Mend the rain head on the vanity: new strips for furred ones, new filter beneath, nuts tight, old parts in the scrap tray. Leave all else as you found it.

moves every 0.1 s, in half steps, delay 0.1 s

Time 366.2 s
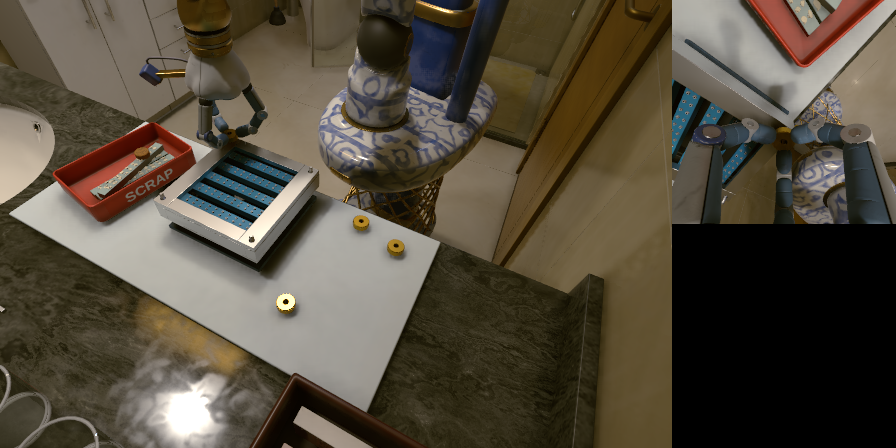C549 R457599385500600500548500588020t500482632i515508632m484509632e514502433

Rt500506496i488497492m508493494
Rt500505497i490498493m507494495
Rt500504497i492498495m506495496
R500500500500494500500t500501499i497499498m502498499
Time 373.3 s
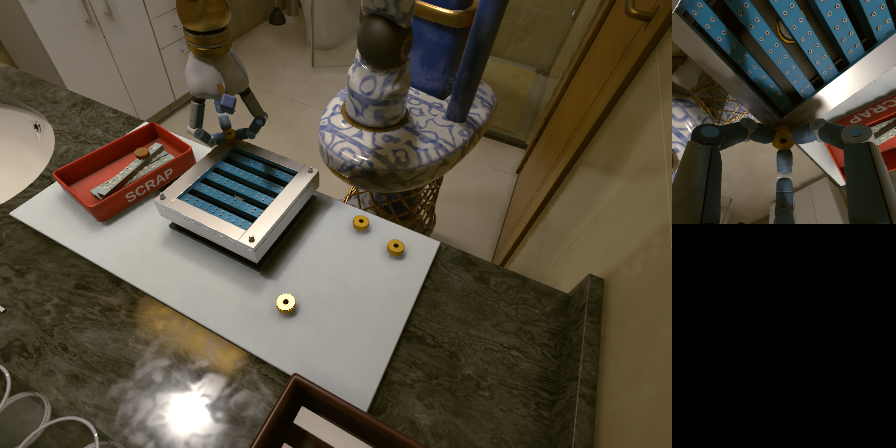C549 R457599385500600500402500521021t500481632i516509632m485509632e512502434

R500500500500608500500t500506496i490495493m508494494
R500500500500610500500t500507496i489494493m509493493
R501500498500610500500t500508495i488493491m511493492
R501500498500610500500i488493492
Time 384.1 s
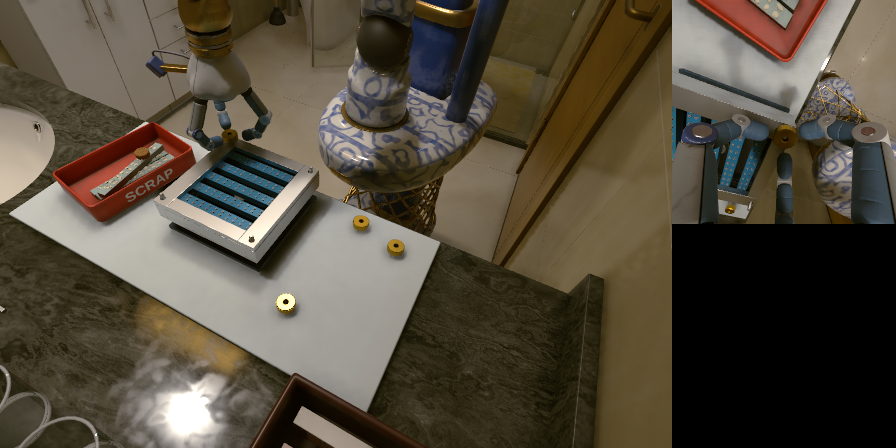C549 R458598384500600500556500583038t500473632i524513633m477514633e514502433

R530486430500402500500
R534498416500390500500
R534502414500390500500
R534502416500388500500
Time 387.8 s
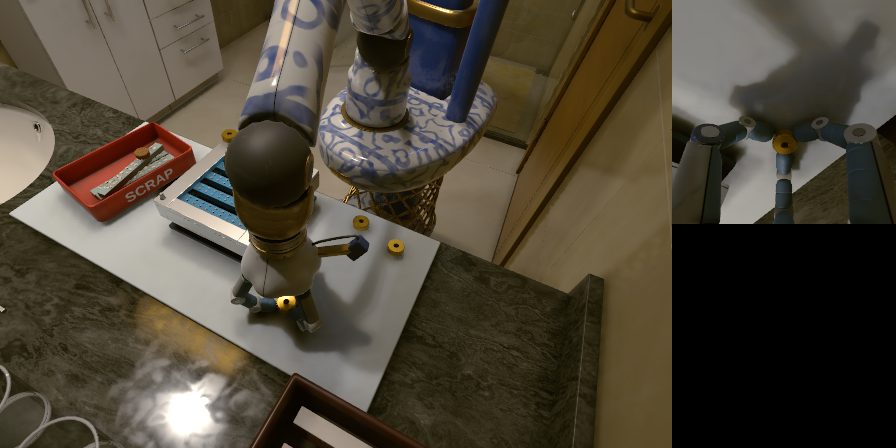C549 R485617318500600500466500406024t500479633i517510633m483510633e501526392

Rm500500499
Rt500501498i496498497m504498497
Rt500502497i492495495m507496495
hold
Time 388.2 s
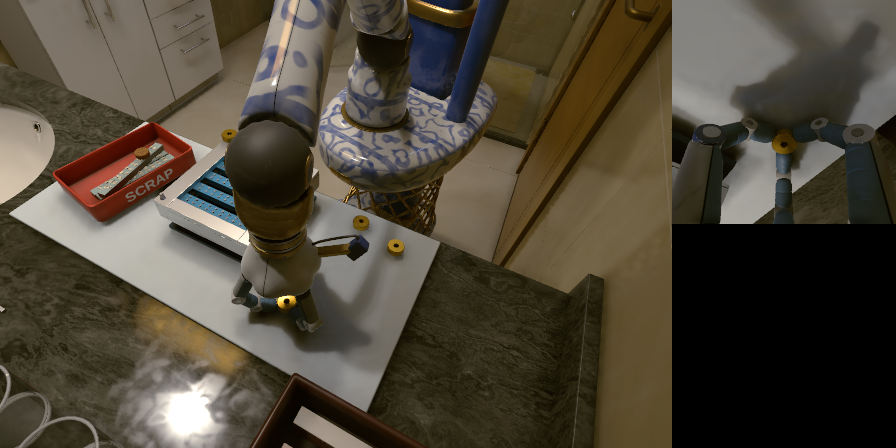C549 R485617318500600500466500406022t500481633i517510633m484509633e501526393

Rt500503498i494497497m506497497
hold
hold
R500474500m506498497
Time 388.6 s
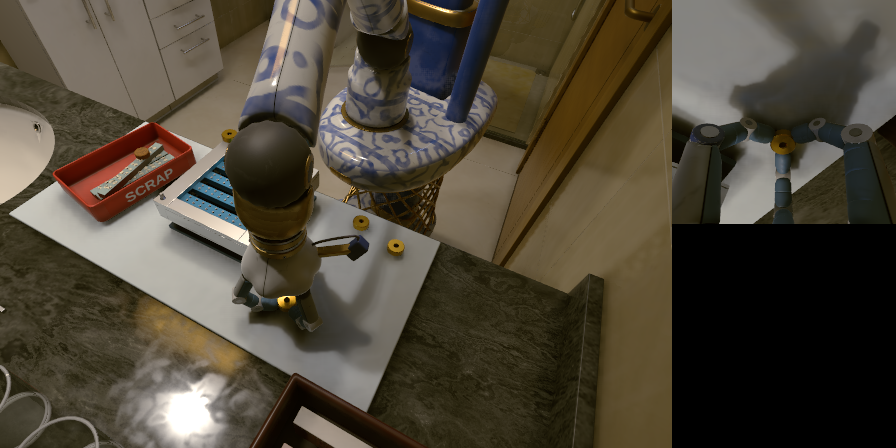C549 R485617318500600500466500406021t500480632i516509632m484508632e501526392

R500448500500498500500
R499430502500486500500
R499426502500468500500
R496442505500438500500
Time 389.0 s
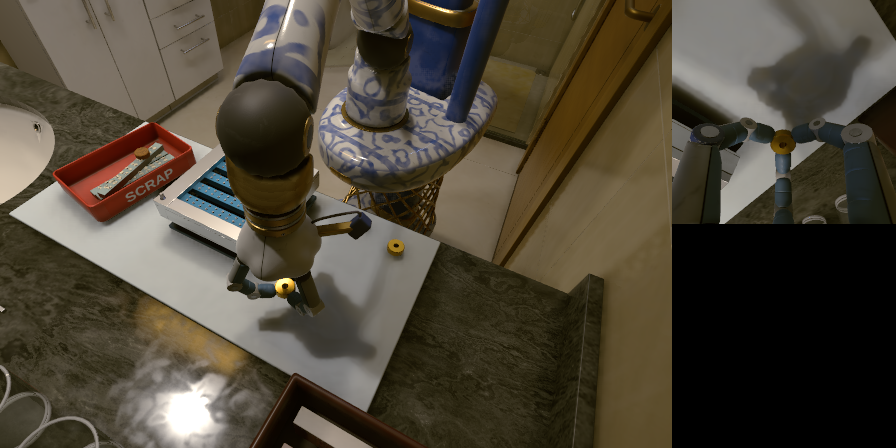C549 R485604318500600499477499403021t500480632i516509632m484508632e502523396

R493460508500412500500
R487476515502398501500
R484480518502396501500
R484482518500396500500
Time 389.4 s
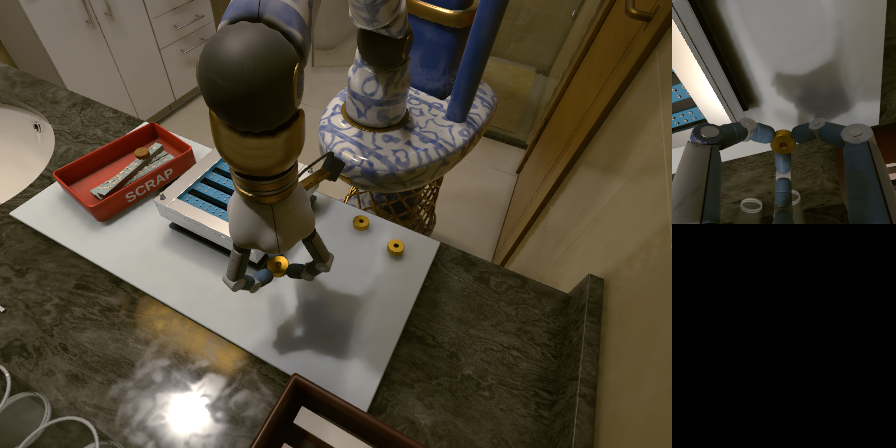C549 R483598320500600500536500407021t500480632i516509632m484508632e499522398

R484482518499396502500
R483486522499396502500
R480490523502398501500
R479494523502398501500
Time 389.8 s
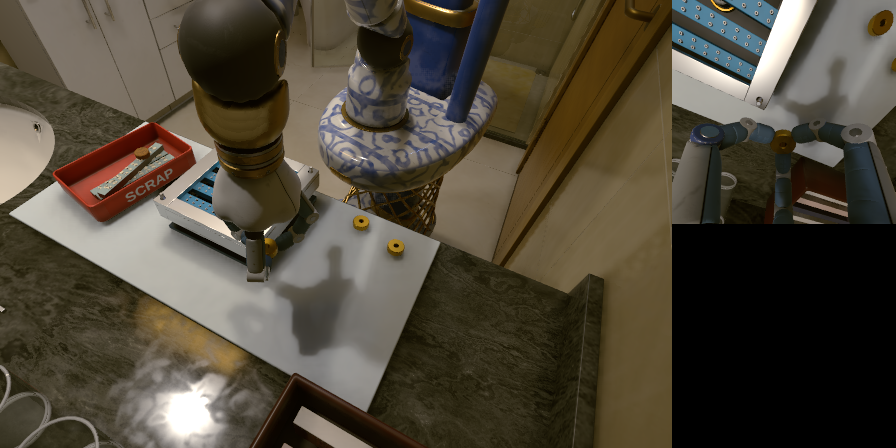C549 R479594325500600500594500466021t500480632i516509632m484508632e494520404

R480496523500396500500
R480496523500396500500
R480496523499396502500
R480496523499398502500
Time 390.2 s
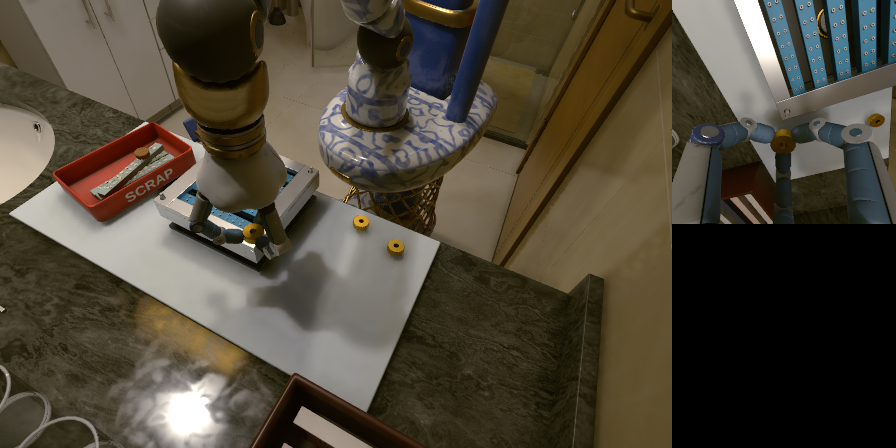C549 R475594330500600500591500541021t500480632i516509632m484508632e489519409

R483496522500406500500
R490498514502442501500
R494500505500478500500
R500498500
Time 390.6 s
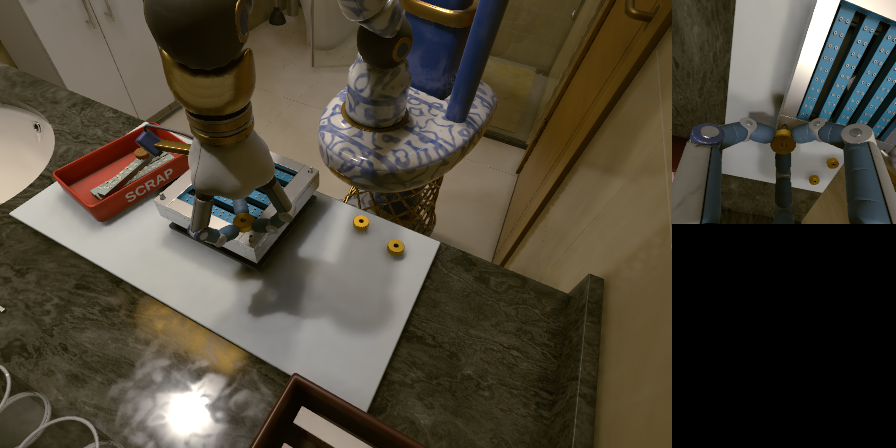C549 R473593333500600500565500576021t500480632i516509632m484508632e486519412

hold
R502500501
R506502500
R509506498
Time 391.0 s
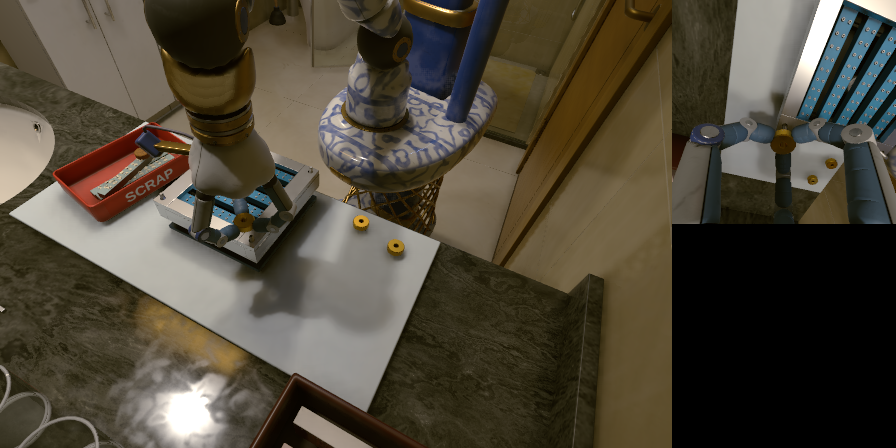C549 R473593333500600500564500577021t500480632i516509632m484508632e486519412

R508520500
R504532501
R500528500499500502500
R500516500499508502500
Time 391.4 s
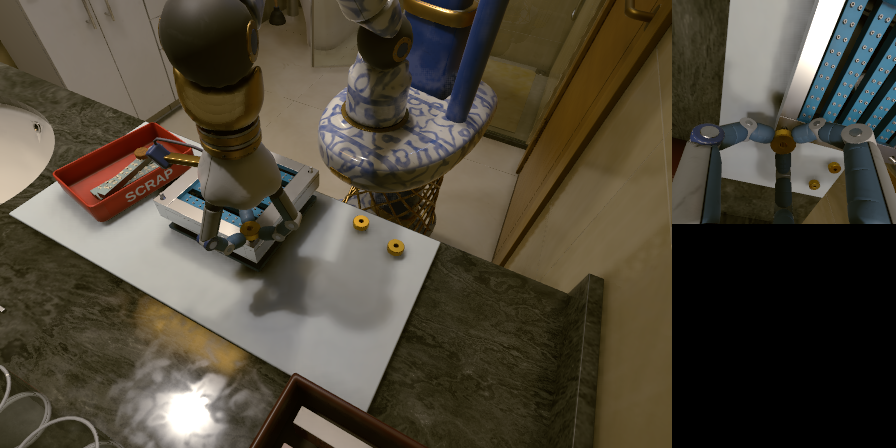C549 R474599333500600500564500577021t500480632i516509632m484508632e486520412

R501504498500546500500
R501500498501588498500
R503500497500608500500
R503500497500614500500
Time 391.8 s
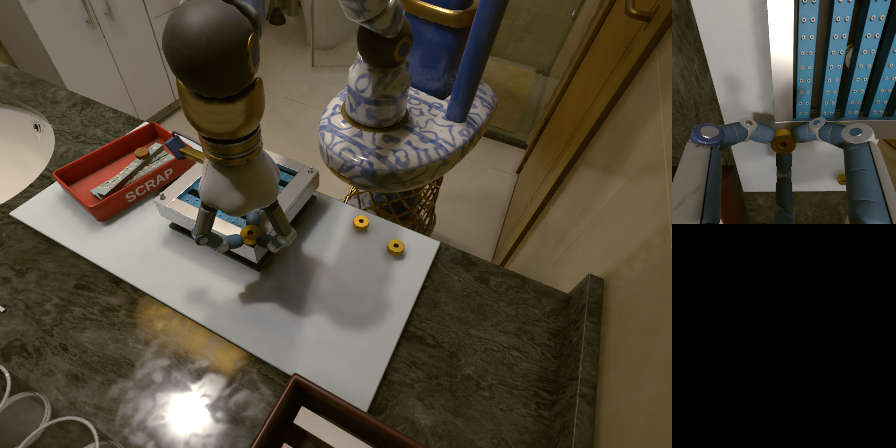C549 R474600333500600500590500543021t500480632i516508633m485509632e487519411

R501500496498614499500
R501500496498614499500
R501500496500612500500
R499500496501614498500
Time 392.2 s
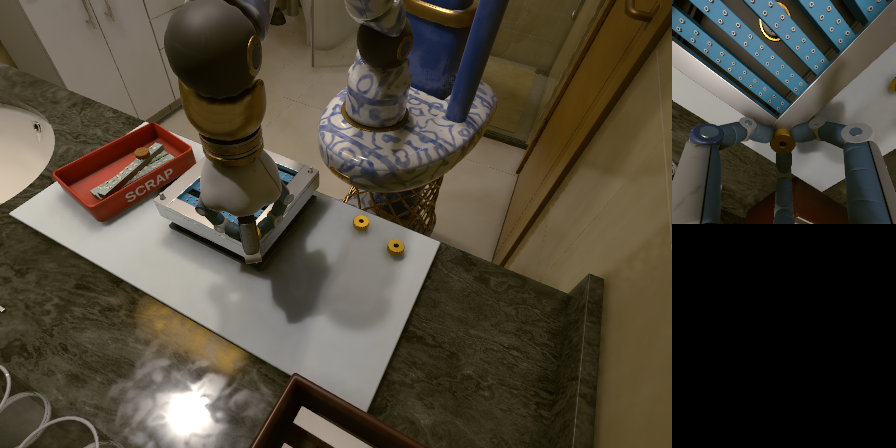C549 R474600332500600500592500462021t500480632i517508632m485508632e493517409

R499500496500614500500
R499500496500614500500
R499500496498614499500
R499500498498614499500m504498498
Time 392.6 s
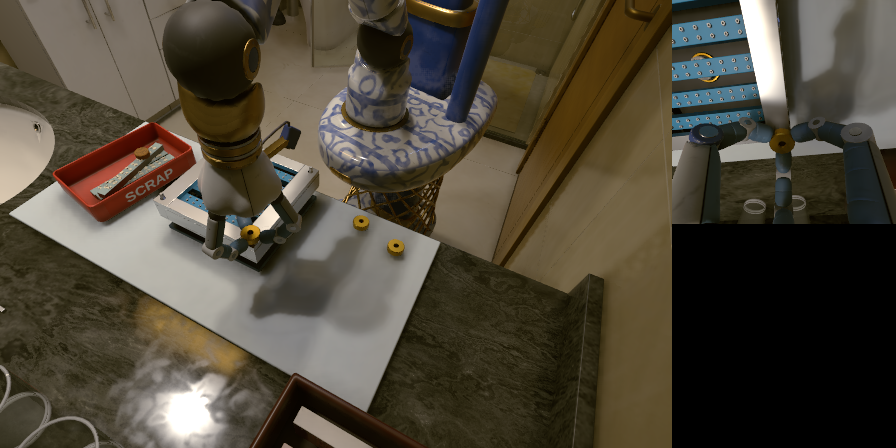C549 R473600332500600500524500403021t500479632i517507632m485508632e498516407

R499500498500612500500
R499500498500612500500
R499500498498614499500
R499500498498614499500
